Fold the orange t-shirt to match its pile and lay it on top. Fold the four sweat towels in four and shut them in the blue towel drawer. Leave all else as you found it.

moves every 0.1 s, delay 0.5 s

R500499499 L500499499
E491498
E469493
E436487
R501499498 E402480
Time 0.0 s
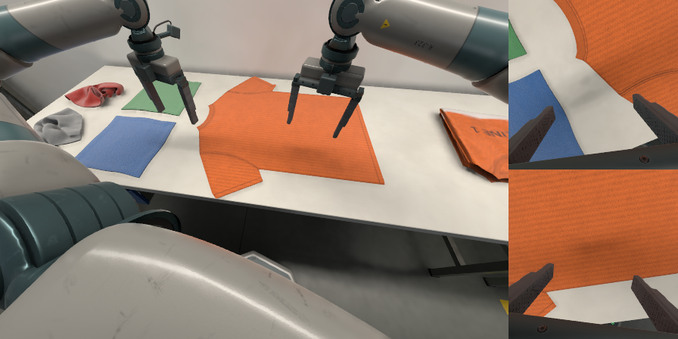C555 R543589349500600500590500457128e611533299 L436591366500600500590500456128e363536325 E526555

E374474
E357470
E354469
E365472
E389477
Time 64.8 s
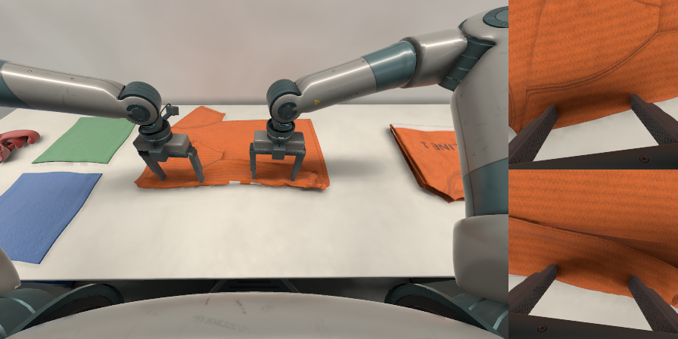C552 R515620332500600495600500495118e596529333 L440620330500600495600500494120e364526306 E500552

hold
R500501496 L501501496
R501501492 L500501493499499500500
R501501486499499500500 L500501488
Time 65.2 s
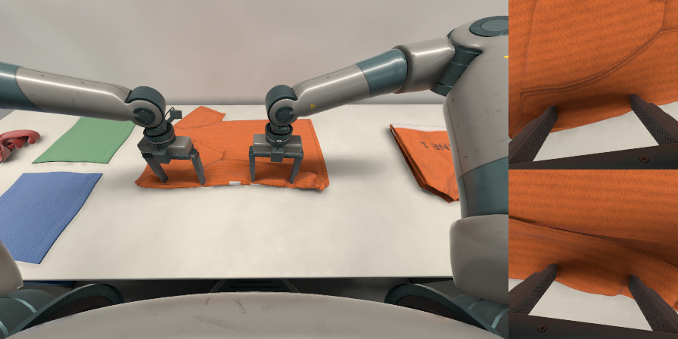C552 R515622332500600493600500494118e596531334 L440622330500600493600500494120e365527307 E500552

R501501481499498500500e500499500 L499501483499498500500
R501501478e499498500 L499501480499498500500
R501501477499498500500e499498500 L499501478498498500500
R502501476498498500500 L499501478498498500500e496499496
R502501476 L499501478498498500500
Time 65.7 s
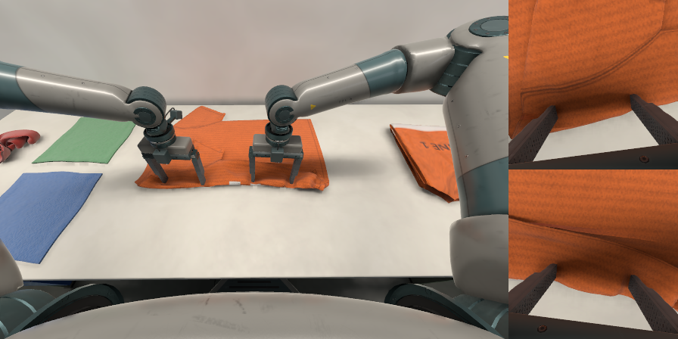C552 R515622331500600493600500494118e596531334 L440622330500600493600500494120e365527307 E500552

R502501476498498500500 L499501478498498500500
R502501476498498500500 L499501478498498500500
R502501479 L499501481498498500500
R501501483 L499501485
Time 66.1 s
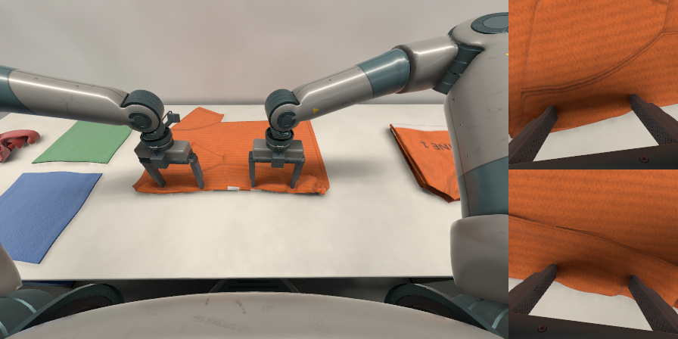C552 R515622325500600492600500496118e596529334 L440622324500600492600500496120e363527306 E500552

R501501489499499500500 L500501490
hold
hold
hold
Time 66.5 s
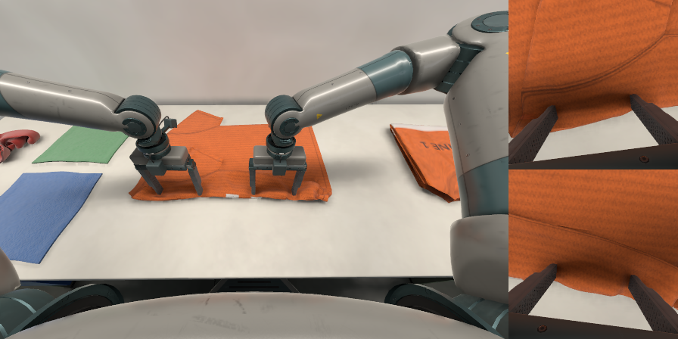C552 R515622318500600491600500499118e595529334 L439622318500600491600500498120e362526304 E500552

hold
hold
hold
R501501491498500500500 L500501492498500500500
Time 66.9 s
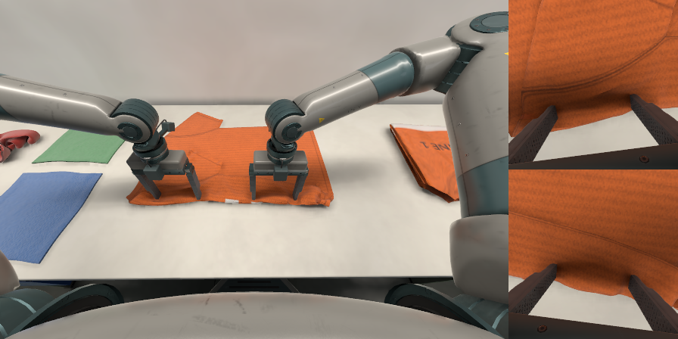C552 R515622315500599490600500500118e595529334 L439622316500600490600500499120e362527304 E500552

R501501484496500500500 L500501486496500500500
R501501477494500500500 L500501481494500500500
R500501475493500500500 L500501478493499500500
R500501474493500500500e499505502 L500501478493499500500
R500501475493500500500 L500501478493499500500
R501501481 L501501483
R501501488
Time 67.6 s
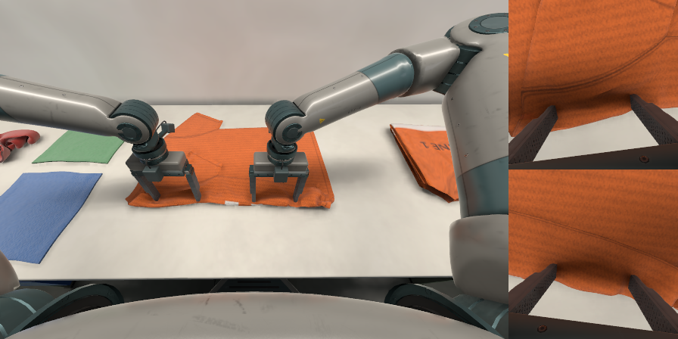C552 R515622312500599487600500500118e595530334 L439622313500599487600500499120e361527303 E500552

L501501494498500500500
R501501496
hold
hold
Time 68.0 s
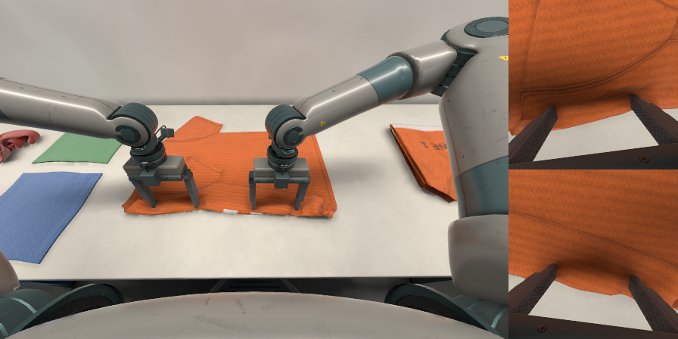C552 R515622305500598480600500500118e595531335 L439622307500598481600500500120e361528303 E500552

hold
R501490498 L500490499
R501479499500501500497 L500479500500501500494e499487494
R502469503501503500500 L500469503501504499500e499482491
R503464507502507499490 L500464506502508499490e500479491
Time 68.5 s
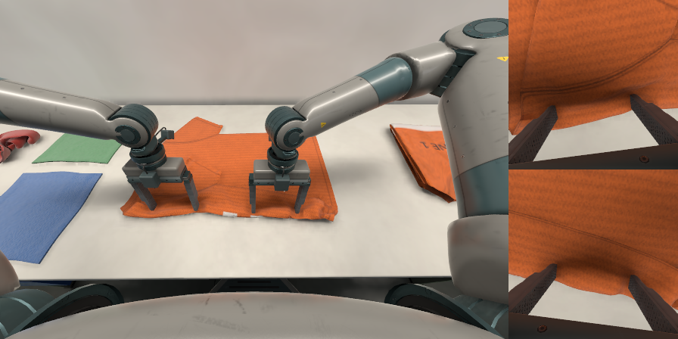C552 R515622304500598479600500500118e595531335 L439622306500598480600500499120e361528303 E500552

R507463514503513499492 L500463514503513499494
R511465522505519498494 L500464523505518498495
R517467531505522498500e526474480 L499467532505522498500
R522469538506524497486 L499469540506523498492
R526472544506524497500 L498472546506524498500
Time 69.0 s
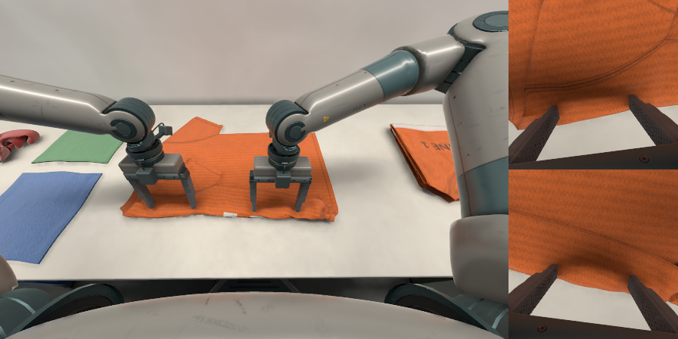C552 R516616304500598480600500498105e596526333 L439616306500598480600500497104e361523301 E500552

R529474549506524497491 L497474552507524498491
R531478553506524498500 L497477556507524498500e508496507
R533481555507524497491e524492482 L497480559507524498492e510497509
R533485556507524497500e519493484 L497484560507524498500e511499512
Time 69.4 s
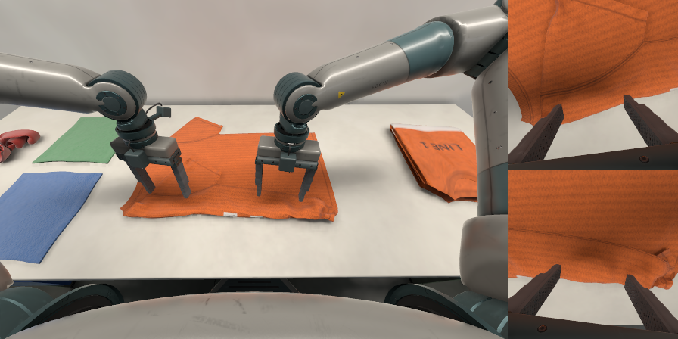C552 R519605312498599485598498479094e603518327 L439606314499599485598498478091e361519299 E500552

R532488555507524497494e514494488 L497488561507524498493e511503513
R529492552506524497500 L497492560506524498500e512506516
R527496550505525498494 L496496559505525498494e514507518
R525499548503525498500 L496500558503525499500
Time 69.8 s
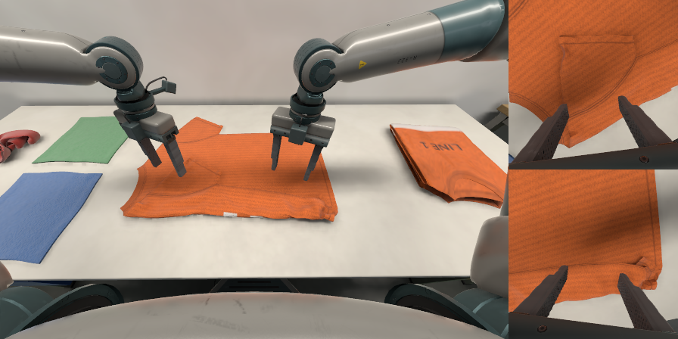C552 R529597329498600492587498451073e612514321 L437597333498600492587498451074e363517301 E500552

R524502546502525499494 L497502558502525500495
R523505545501525499500 L497505559502525500500
R523508545501525500495 L497507561502525500495
R522510546501525500500 L496511563502525500500e529514529
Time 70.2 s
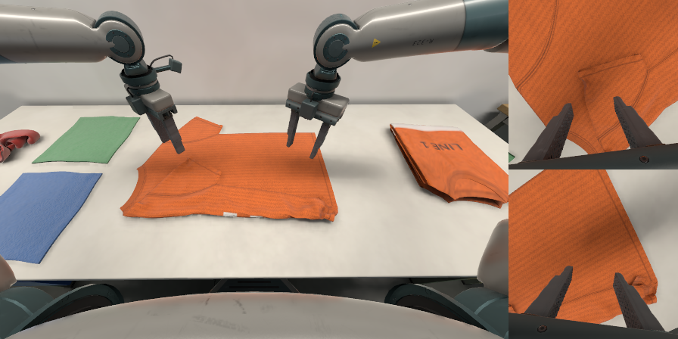C552 R537594344499600498574499433061e616513317 L437594349500600498574499433061e366518305 E500552

R522512546501525500495 L497513564501525500494e534515531
R521515546501525499500 L496516566501525501500e538519533
R521518546501525499495 L496519566501525501496e542522534
R519520544501523500500 L496521564502524500500e544523534
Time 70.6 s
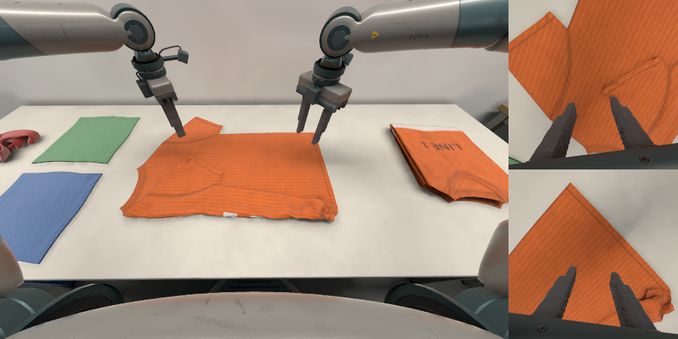C552 R544595359500600499553499415050e617515318 L435595367500600499553499415051e372521312 E500552

R518520541501521500500 L497522560502522500497
R515519534501518500500 L497519551502518500500
R512515526501515499500 L498516540502514501500
R507510516 L498511525502509501500
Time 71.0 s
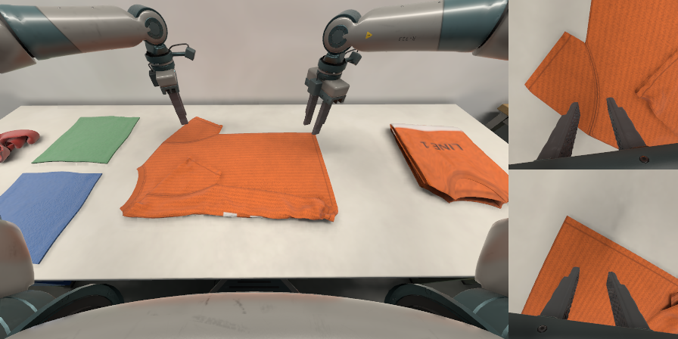C552 R551599373500600499528499404040e615519320 L434599388500600499528499404041e383526322 E500552

R504505508501505500497 L499506513
hold
R500499500
L500499499500500500500
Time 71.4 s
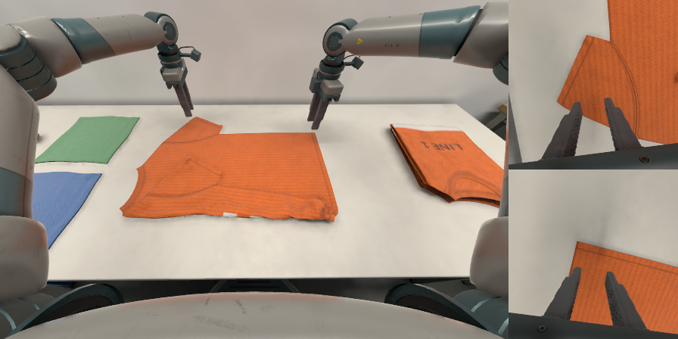C552 R556605386500600499506499400040e612523324 L433605406501600499505499400038e396533330 E500552

hold
hold
hold
R501502497 L500503500
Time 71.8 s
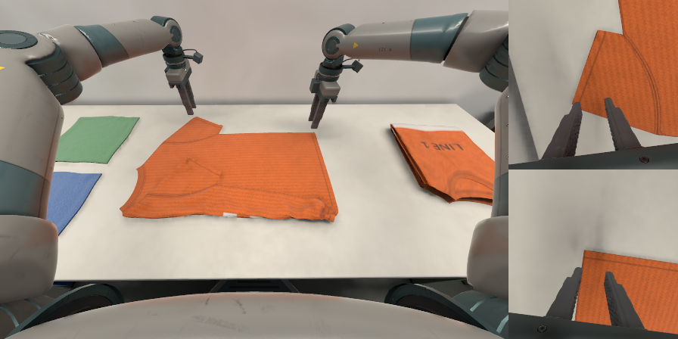C552 R557608389500600499500499400037e611524324 L433607411500600500499500400038e399535332 E500552

R502506496 L500507502
R504513494e502505500 L500514505
R506519493 L500519506
R506523492 L500523506
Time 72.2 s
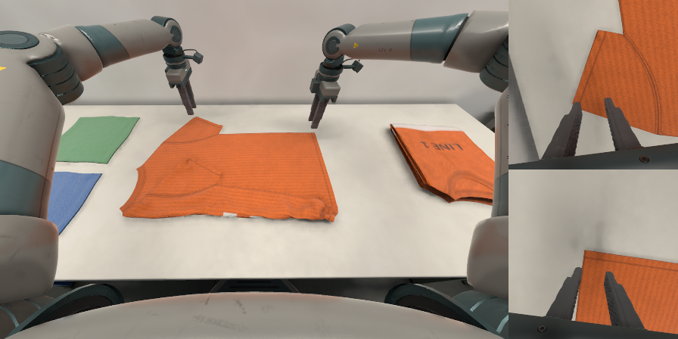C552 R557608389500600500500500400037e611524324 L433607411500600500499500400038e399535332 E500552

R505525493 L500524505
R503525495 L501525503
R501526497 L500525501
R500522498 L500522500e506513503
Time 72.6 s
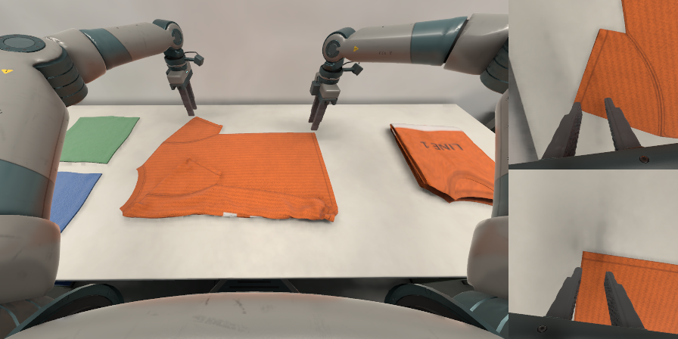C552 R558611388500600500500500400037e612525324 L433611412500600500499500400038e400537333 E500552

R500517499 L500517499
R500510498 L500509499
hold
hold
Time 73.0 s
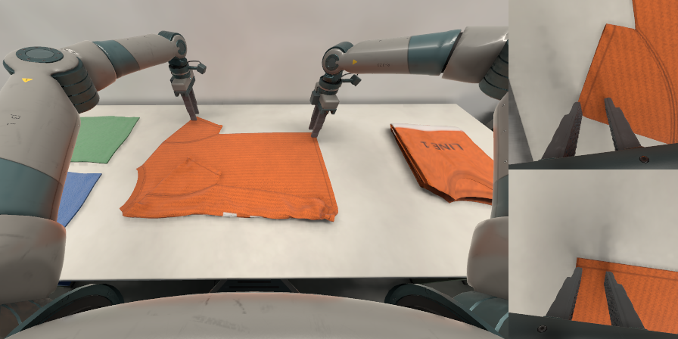C552 R559619387500600500500500400037e614529324 L433619414500600500499500400038e402542334 E500552

R500502499
hold
hold
R500502498500500500490 L500502497500500500490
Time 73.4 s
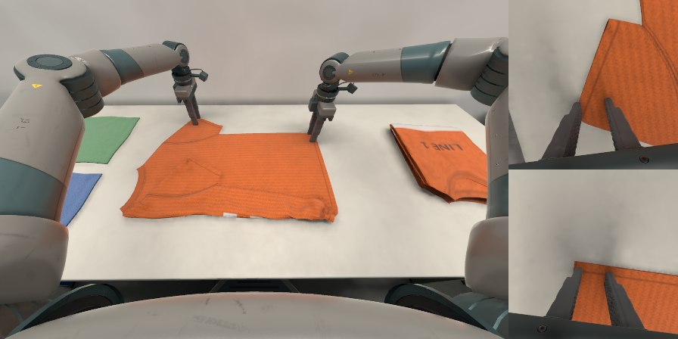C552 R560623387500600500500500400037e614531325 L433623414500600500499500400038e402544335 E500552

R500502496500500500490 L500502496500500500490
R500502495500500500490 L500501495500500500496
R500502495500500500490 L500501495500500500490
R500502494500500500490 L499502494
R501502494500500500493 L500502494500500500492
R501502494 L500502494
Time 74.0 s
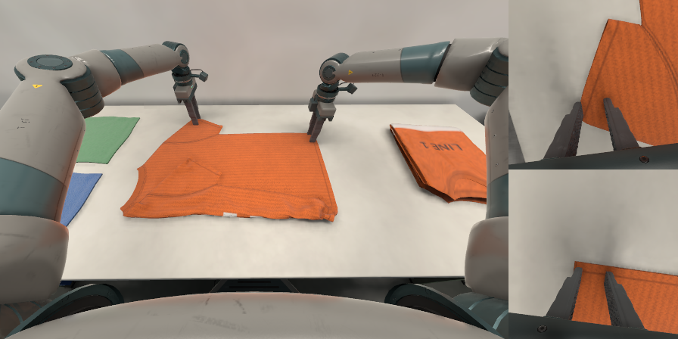C552 R560623387500600500500500400028e614531325 L433623414500600500499500400028e402544335 E500552

R501502494500500500496 L500502494499500500497
R501502494 L500502494
R501502494 L500502494
R501502494 L499502494
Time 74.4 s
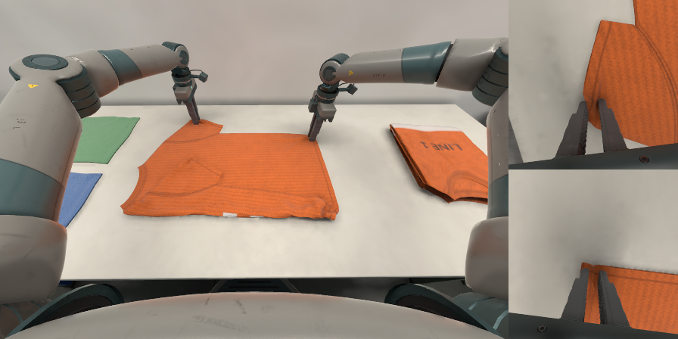C552 R559623386500600500500500400011e615531325 L433623413500600501499501400011e400544334 E500552

R500502494 L499502494500500500500
R500502495 L499502495
hold
hold
